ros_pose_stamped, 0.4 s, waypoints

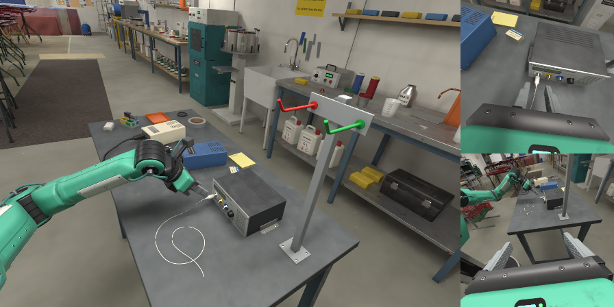R 606 -84 212, -12 90 -42, 99 14 1, 110. L 543 525 89, 67 9 -73, 12 -99 -1, 31. Camera 327 -26 574, 42 75 -51, 89 -45 8
right_pose: {position: {x: 0.6064, y: -0.0843, z: 0.2123}, orientation: {x: -0.550, y: -0.638, z: -0.356, w: 0.404}}
right_gripper: {position: 0.1100}
left_pose: {position: {x: 0.5432, y: 0.5247, z: 0.0893}, orientation: {x: -0.929, y: -0.054, z: -0.364, w: 0.026}}
left_gripper: {position: 0.0314}

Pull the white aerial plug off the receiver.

right_pose: {position: {x: 0.6065, y: -0.0841, z: 0.2123}, orientation: {x: -0.549, y: -0.638, z: -0.357, w: 0.404}}
left_pose: {position: {x: 0.5784, y: 0.5284, z: 0.0434}, orientation: {x: -0.929, y: -0.054, z: -0.364, w: 0.025}}
